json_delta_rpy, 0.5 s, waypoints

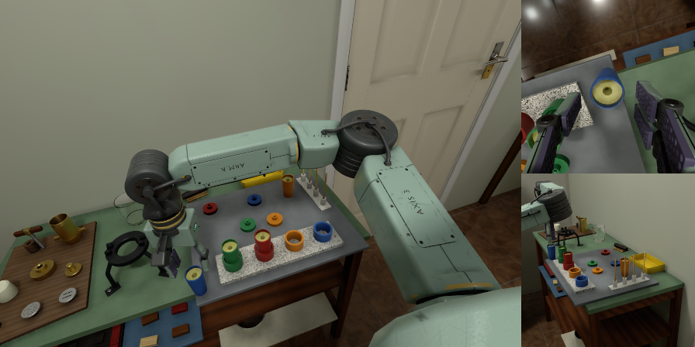R 501 399 121, 0 -1 -100, 0 100 -1, 57. Base. Camera 184 201 596, 80 6 -60, 1 -100 -8

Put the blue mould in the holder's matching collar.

{"arm": {"position": {"x": 0.5, "y": -1.2, "z": -40.3}, "rotation": {"roll": 0.1, "pitch": 0.0, "yaw": 0.1}}, "base": {"forward": -0.1, "left": 0.0, "turn_left": 0.0}}
